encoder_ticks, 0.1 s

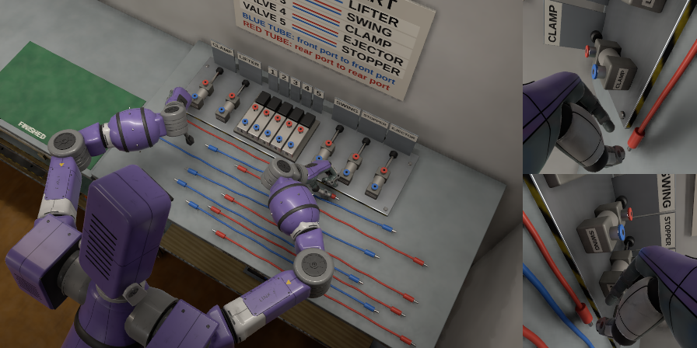R joints 115 33 -94 86 32 -89 43, 653 -248 42, 0 -67 -74, 100 0 0, 9, tips 15 31 123, 15 66 126, 6 44 74, -10 40 66. L joints 107 42 -82 87 26 -85 33, 654 318 41, 0 67 -74, -100 0 0, 11, tips 15 -28 124, 15 -65 126, 6 -43 74, -10 -40 66. Torso joints 359. Base. Camera 14 -446 1482, 36 25 -90, 51 -86 -3
3354,2426,982,3021,2407,1036,2532,9,15,31,123,15,66,126,6,44,74,-10,40,66,3266,2523,1114,3033,2341,1075,2426,11,15,-28,124,15,-65,126,6,-43,74,-10,-40,66,359,0,0,2048

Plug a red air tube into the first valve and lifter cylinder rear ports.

3354,2426,982,3021,2408,1036,2532,12,15,28,124,15,66,126,6,44,74,-10,41,67,3266,2524,1115,3034,2342,1075,2426,11,15,-28,124,16,-65,125,6,-43,74,-10,-41,66,359,0,0,2048
